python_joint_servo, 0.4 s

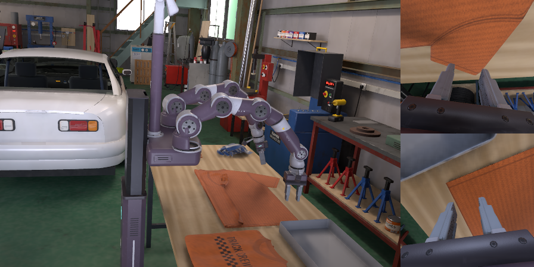R joints 9 56 25 58 0 41 -88, 555 -268 940, 0 0 -100, -98 20 0, 41. L joints 6 68 -1 78 19 21 -41, 613 220 941, 28 -9 -96, 32 95 1, 45. Torso joints 844. Base. Camera -268 -1684 1654, 24 93 -27, 97 -23 7
right.servo_j([0.159, 0.980, 0.429, 1.018, 0.002, 0.708, -1.532])
right.gripper.move(0.041)
left.servo_j([0.102, 1.182, -0.014, 1.359, 0.329, 0.359, -0.722])
left.gripper.move(0.045)
torso.move(0.844)
base.move(0.000, 0.000, 0.000)

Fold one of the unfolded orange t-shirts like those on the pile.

right.servo_j([0.153, 1.173, 0.354, 0.855, 0.000, 0.752, -1.656])
left.servo_j([0.077, 1.396, -0.068, 1.117, 0.191, 0.340, -0.346])
